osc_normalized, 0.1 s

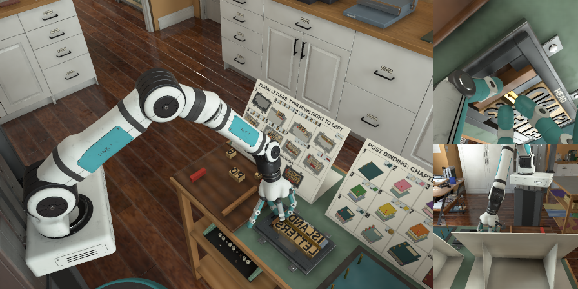R 681 -44 48, 12 -30 -95, 35 -88 33, 20, tips 0 -19 147, 104 -34 137, 10 14 146, -10 14 147, -108 -35 133. Base. Camera 288 -684 1057, 21 70 -68, 94 -33 -5

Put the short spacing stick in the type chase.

[-0.009, 0.022, 0.004, 0.104, 0.041, 0.000, 0.72, 0.000, 0.000, 0.000, 0.019, -0.006, -0.016, 0.000, 0.000, 0.000, 0.000, 0.000, 0.000, -0.010, -0.003, -0.010, 0.000, 0.000, 0.000]
